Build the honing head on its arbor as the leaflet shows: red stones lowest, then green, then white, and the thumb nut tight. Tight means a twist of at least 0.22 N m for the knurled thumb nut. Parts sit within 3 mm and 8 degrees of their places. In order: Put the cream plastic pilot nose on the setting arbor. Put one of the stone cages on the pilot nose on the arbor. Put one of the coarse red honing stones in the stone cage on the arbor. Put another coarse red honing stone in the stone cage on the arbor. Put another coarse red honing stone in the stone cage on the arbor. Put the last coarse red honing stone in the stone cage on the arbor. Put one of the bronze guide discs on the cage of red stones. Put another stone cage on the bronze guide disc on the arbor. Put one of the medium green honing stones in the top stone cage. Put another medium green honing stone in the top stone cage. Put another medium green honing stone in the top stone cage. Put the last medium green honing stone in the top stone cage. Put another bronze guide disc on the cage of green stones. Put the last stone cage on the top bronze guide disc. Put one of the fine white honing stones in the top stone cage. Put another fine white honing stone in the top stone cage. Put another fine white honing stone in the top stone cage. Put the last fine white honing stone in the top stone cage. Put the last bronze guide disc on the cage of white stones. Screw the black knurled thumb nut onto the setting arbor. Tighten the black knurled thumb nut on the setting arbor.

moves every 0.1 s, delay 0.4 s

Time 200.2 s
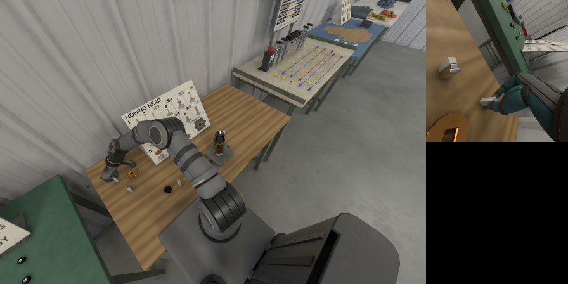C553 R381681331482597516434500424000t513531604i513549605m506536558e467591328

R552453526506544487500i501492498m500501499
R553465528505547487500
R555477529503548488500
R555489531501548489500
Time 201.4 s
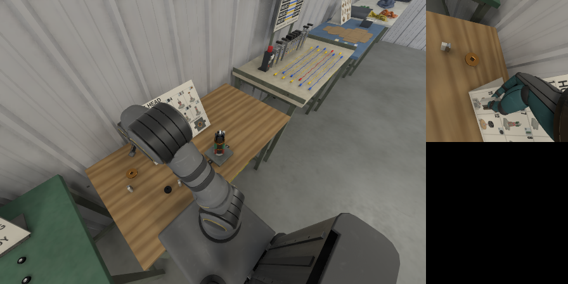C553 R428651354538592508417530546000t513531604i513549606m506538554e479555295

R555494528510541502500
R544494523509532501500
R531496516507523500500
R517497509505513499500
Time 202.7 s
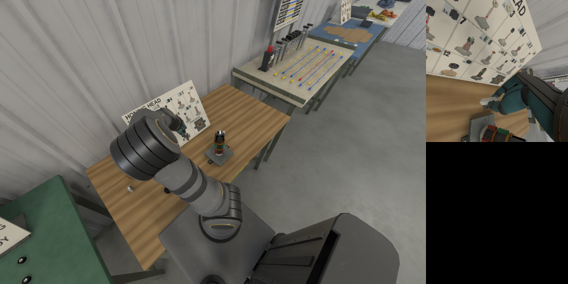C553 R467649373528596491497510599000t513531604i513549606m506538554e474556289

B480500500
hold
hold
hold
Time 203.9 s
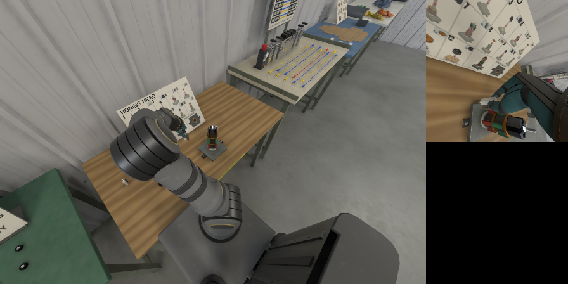C553 R467649373528596491497510599000t513531604i513549606m506538554e474557289

R555469532498545500500
R548479524498537500500
R538491515499527500500
R524502506499516500500
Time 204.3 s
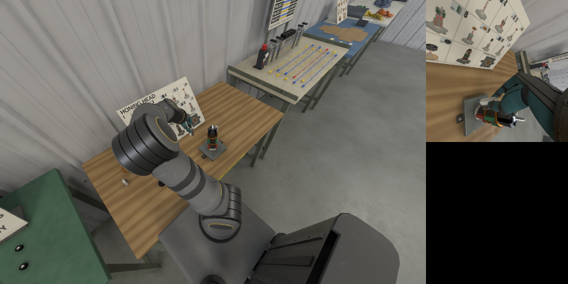C553 R476643379524596483523511597000t513531604i513549606m506538554e473558292

R513507501
R505507499
hold
hold
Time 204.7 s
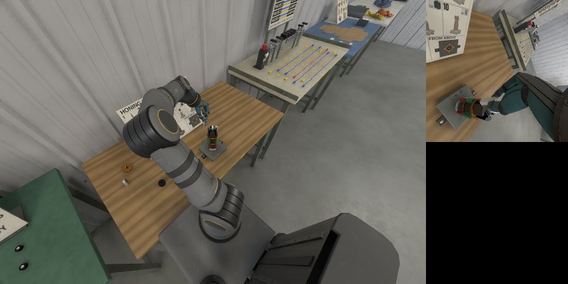C553 R493635387513595472564514575000t513531604i513549606m506538554e471563304

hold
hold
hold
hold
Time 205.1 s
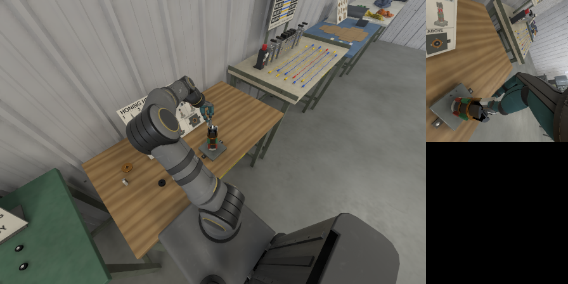C553 R496637387511595471569514571000t513531604i513549606m506538554e470564306

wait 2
R501501498502500500500
R501503497504501499500t502508498i501491497m500500499
R501504497504501499500
R501503499
R502502501501500499500
R503501503501500499500
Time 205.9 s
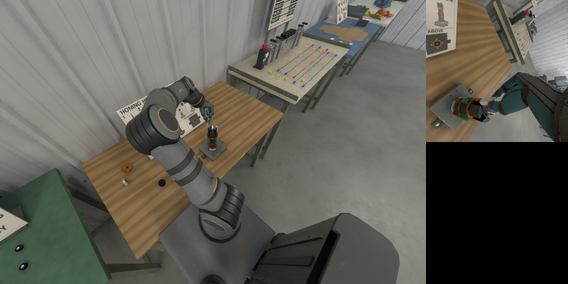C553 R496637387511595472569513571000t513531604i513549606m506538554e470564306

R501502502503500497500
R499502499505500495500
R496503496507500493500
R496503495508500493500
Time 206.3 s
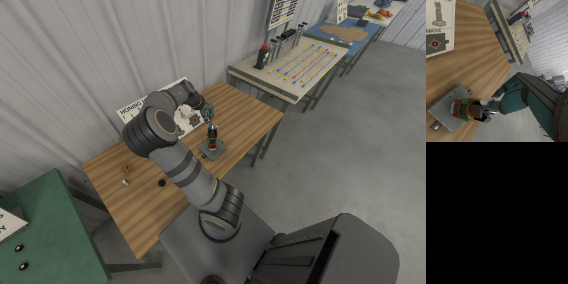C553 R496638387512596475570510571000t513531605i513549605m506538553e469564304

R496503497506500495500
R498501498503500497500
R500500500
hold
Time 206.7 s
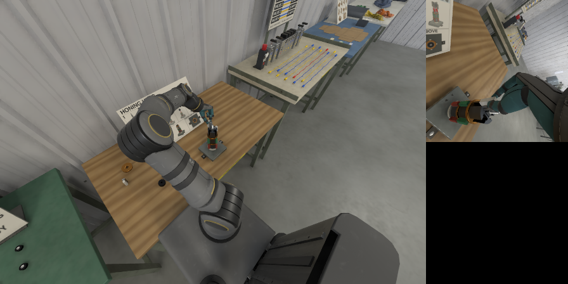C553 R496639387518596481570501571000t513531605i513549605m506538553e467566302

hold
hold
R500500500
R500501500
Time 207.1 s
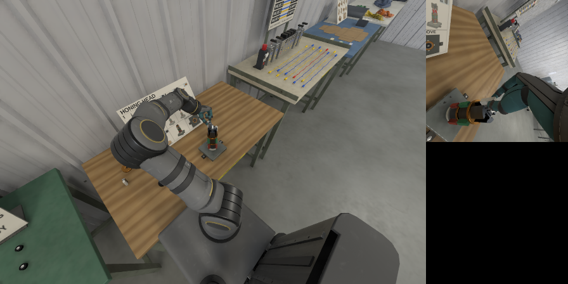C553 R496640386521596484570496571000t513531605i513549605m506538553e464567299

hold
hold
hold
R500507500499499501500t500507498i501492498
R500513500499497502500t500506498i501493498m500500501
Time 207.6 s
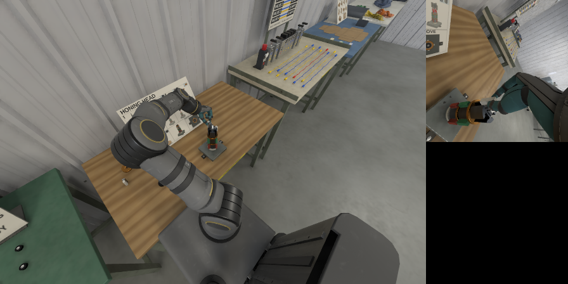C553 R496640386521596484570496571000t513531605i513549605m506538553e464567299

R499512501t500505498i501494498
R499507502m499500502
R499506502t500504499i501495498m499499503
R500509501
R500512500i500496499m500500502
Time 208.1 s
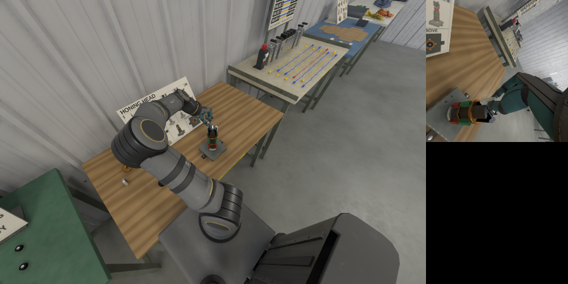C553 R496642386521596484569497572000t513531605i513549606m506537553e464567300

R500513500m500500502
R500509500
Ri501496499
hold
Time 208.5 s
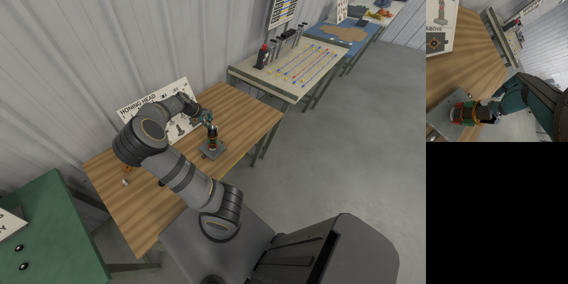C553 R495645386520597484568498573000t513530605i513549605m505537556e463568301

hold
R500501501t500502499i500498499
Rt500499500i499500500
Ri500501500
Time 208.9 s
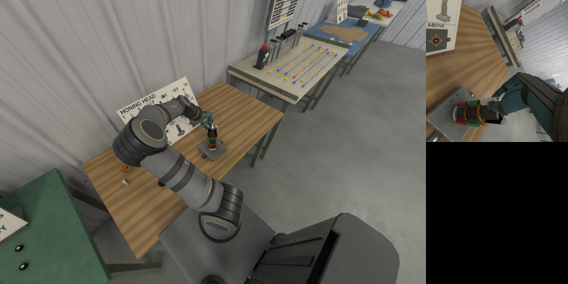C553 R495648386520597484568498573000t513530605i513550606m505537558e463569302

Rt500498500i500502500
Rt500498500i500502500
R500498500t500497500i499503500
R498494502t500492500i499508500m500500502
R495489503500501500500t500491500i499508500
R488485502499504499500i500506500m500499503
R479486496498510499500m500500502
R469498481497518498500m500500502
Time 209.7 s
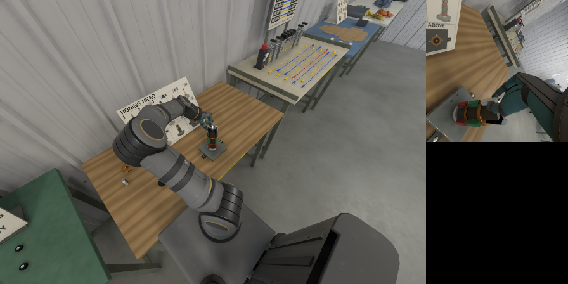C553 R495649386520597484568498573004t512528605i513552606m505537558e463570302

R462512465496526498500
R457526452495529498500
R455533444494528498500
R454536440494525499500
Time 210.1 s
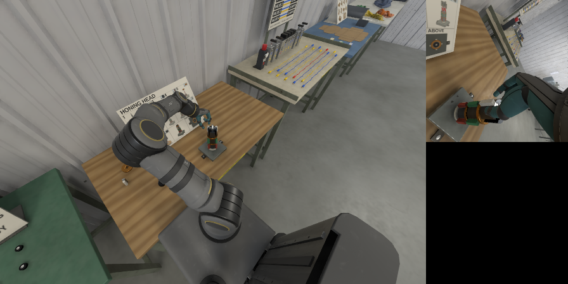C553 R492644386520596482571498570016t512519605i513559606m505536561e462570301

R455537438495523499500
R455537438496519500500
R455538439497514500500
R460537443497509500500e488516476
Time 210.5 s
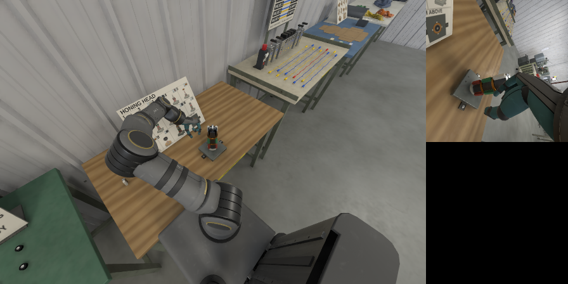C553 R478651372515595472589499545017t512519605i513560606m505536562e456576298

R467536450
R479531464
R488523477
R496513490
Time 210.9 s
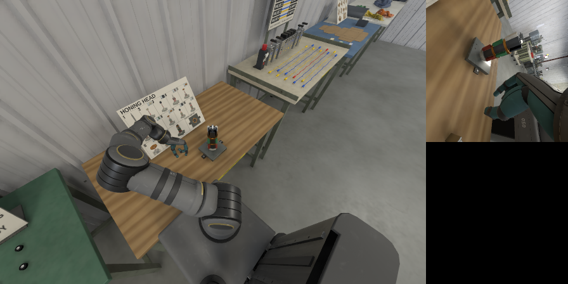C553 R462664350509593465597500523017t512519605i513560606m505536562e451581291

hold
R500501500
hold
hold
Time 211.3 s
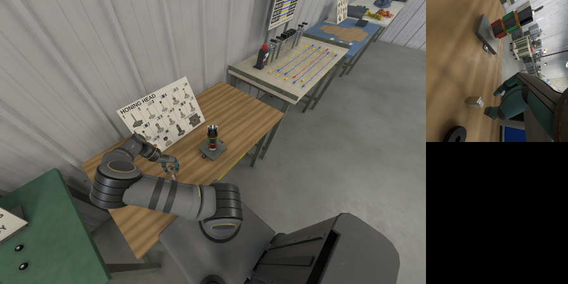C553 R452674336508593464598499519017t512519605i513560606m505536562e448586285

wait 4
R501508501t500507500i500493500
R501517500
R501520500i500493500
R501516500t501506500i501493500
R501509501t501505500i501493500
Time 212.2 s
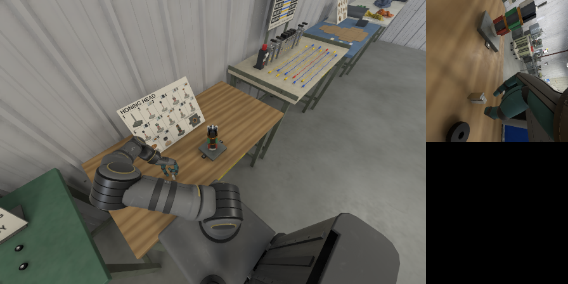C553 R452676335507593463598500519017t512519605i513560606m505536562e447587285

Rt500505500i501493500
Rt500506499i501493499
Rt500504499i500495498
Rt501507497i501492496m500500498
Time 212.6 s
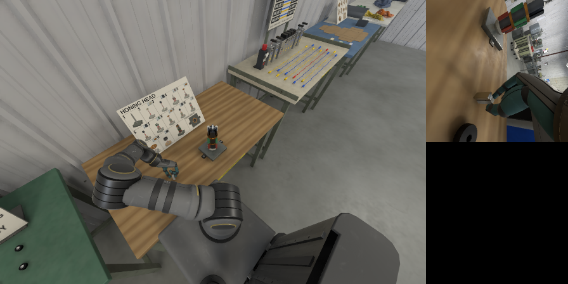C553 R452682335507593463598500519006t512526605i513552606m505536562e446590286

Rt501508497i501491496m500500497
Rt501510497i502491497
Rm500500497
Rt501509498m500500497
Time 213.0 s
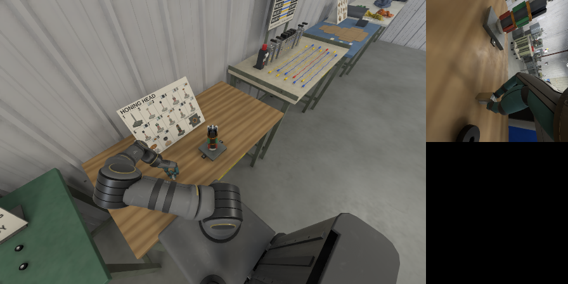C553 R452683335507593463598500519001t513529605i514548606m505536562e446591286

hold
hold
R500493501m500500497
R502485502500499501500
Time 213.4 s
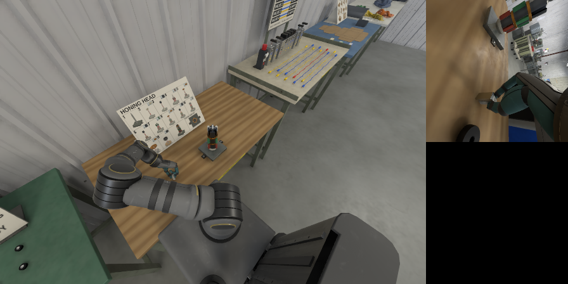C553 R452683335507593463598500519000t513529604i514547606m505537559e446591286

R509472507500495502500
R519462513500489503500
R533456523500481504500m500501499
R545455531500475505500
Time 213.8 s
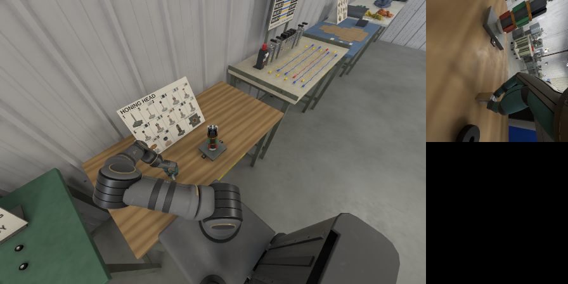C553 R452682335507593463598500519000t513529605i514547606m505537556e446590286

R554455538500474506500
R558456541499475505500
R559456542499478504500e530465509
R560456542499480503500e531469512
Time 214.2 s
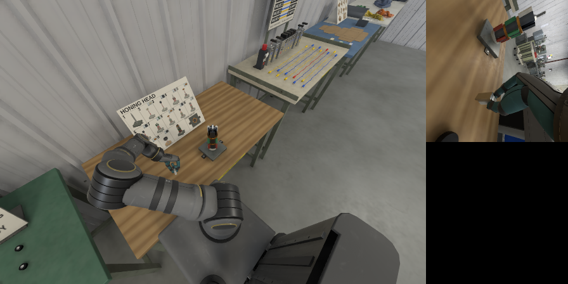C553 R457671339508593464595503530000t513529605i514547606m505537554e450581284

R560455542499483503500e532473515
R560456542499486503500
R557459541499491502500
R552464539500495500500
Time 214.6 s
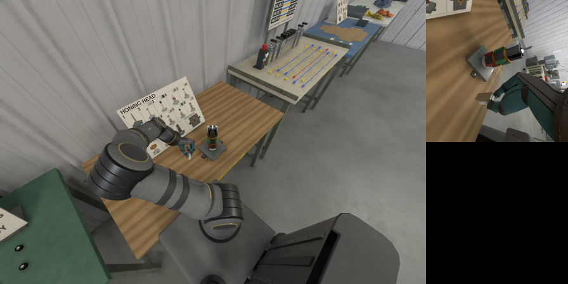C553 R476656352512593466582510556001t513529605i514547606m505538553e460567285

R539477533
R524491525
R510502516500499500500t502509497
R501507509
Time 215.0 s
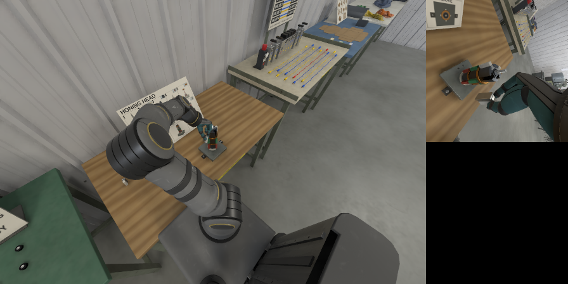C553 R497641366514593467570514570001t513529605i514547606m505538553e472558291

R498506504
hold
R499501501
hold
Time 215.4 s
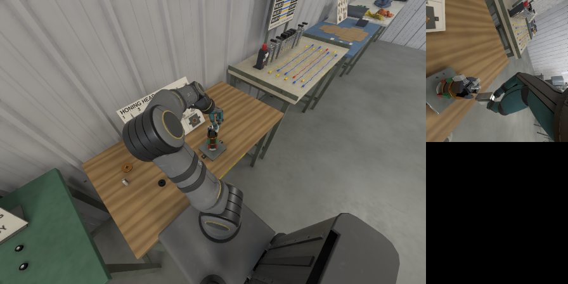C553 R507635376515593467569514571001t513529605i514547606m505538553e475558298

hold
hold
hold
hold
hold
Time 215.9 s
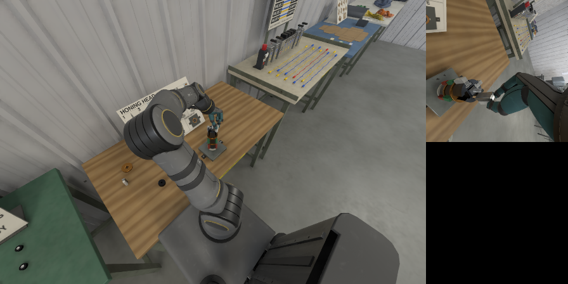C553 R507637377515593467569514571000t513530605i514547606m505538553e474559300

R500501501501501500500
R500503501501502500500
R500504501
R501504501
R502502502
R502501502501500499500
R501501501503500497500
R498502499505500495500
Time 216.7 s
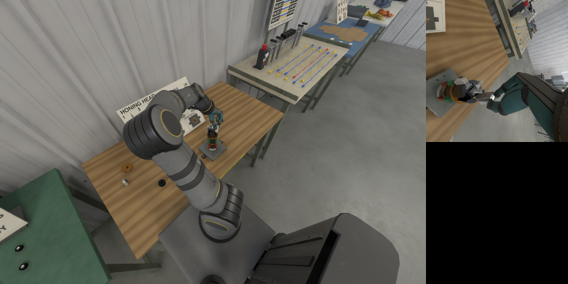C553 R507638377514594468570513570000t513530605i514547606m505538553e473560300

R496503497507500494500
R495503496508500493500
R496502496506500494500
R498501498
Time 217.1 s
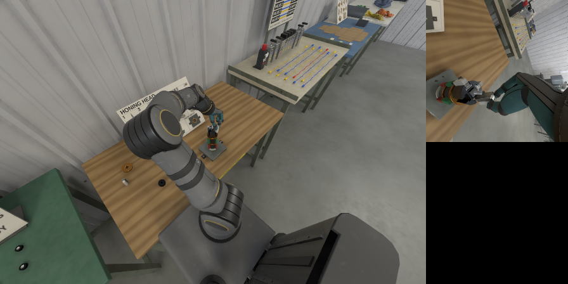C553 R507639377515594469570512570000t513530605i514547606m505538553e473560300

R500500500501500499500
hold
hold
R500506500
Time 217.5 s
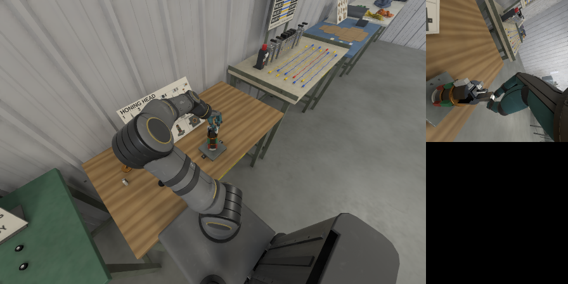C553 R506640376522595477570501571000t513530605i514547606m505538553e468562296

R500512500
R500518500500501500500
R500519501
R500517501
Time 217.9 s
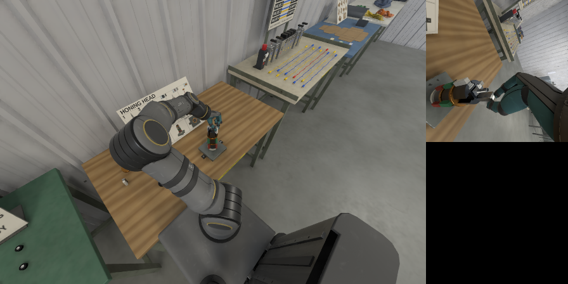C553 R506640376523595478570499571000t514530605i514547606m505538553e467562295

R500512501
R500506500501500500500
hold
R500501500
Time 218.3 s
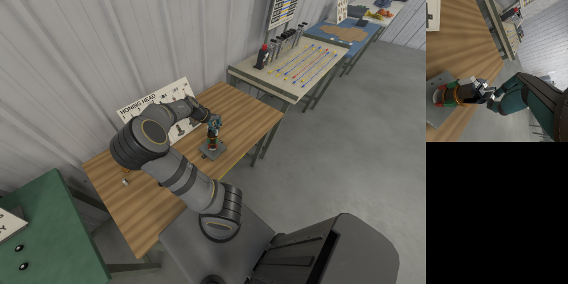C553 R506645376523595478571499570000t514530605i514547606m505538553e466565297

hold
hold
Rt501504499i500495499
R500501501t499500500i500499500
